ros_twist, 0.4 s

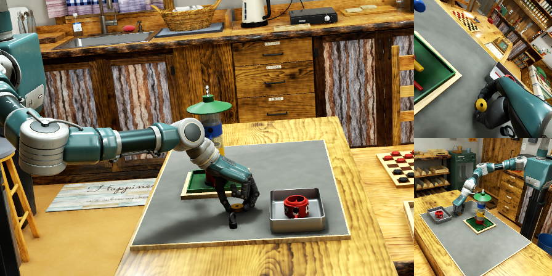R 646 -191 26, 0 0 -100, 98 19 0, 24, tips 15 27 124, 23 66 125, 6 66 125, -10 40 60, -21 40 55. Base. Camera 790 -1610 644, -13 95 -30, 99 11 -10

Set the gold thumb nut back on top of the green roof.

twist: {linear: {x: -0.001, y: 0.005, z: 0.053}, angular: {x: 0.00, y: 0.00, z: 0.01}}
gripper: {position: 0.009}
thumb: {thumb_x: 0.000, thumb_y: 0.000, thumb_z: 0.000}
index: {index_x: 0.000, index_y: 0.000, index_z: 0.000}
middle: {middle_x: 0.000, middle_y: 0.000, middle_z: 0.000}
ring: {ring_x: 0.000, ring_y: 0.001, ring_z: -0.003}
little: {little_x: -0.002, little_y: 0.003, little_z: -0.006}
cmd_vel: {linear: {x: 0.000, y: 0.000}, angular: {z: 0.000}}
